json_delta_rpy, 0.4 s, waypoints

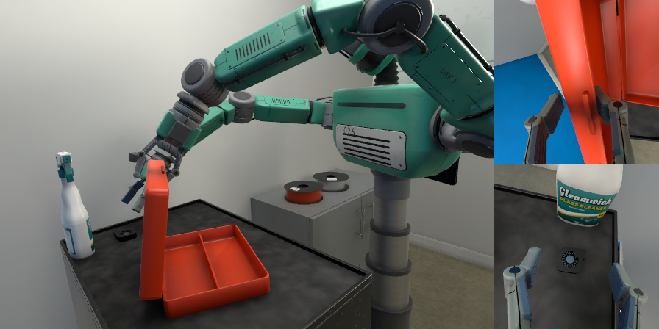R 791 -146 1052, 65 25 -71, 36 -93 0, 85. L 720 127 1191, 59 1 -81, -81 0 -59, 38. Base. Camera 700 732 1340, -28 -93 -23, -95 30 -6

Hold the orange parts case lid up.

{"right": {"position": {"x": 0.0, "y": 0.1, "z": -0.1}, "rotation": {"roll": -0.1, "pitch": 0.0, "yaw": 0.0}}, "left": {"position": {"x": 58.6, "y": -0.5, "z": -8.9}, "rotation": {"roll": -0.3, "pitch": 0.7, "yaw": 0.1}, "grip": 0.30}}
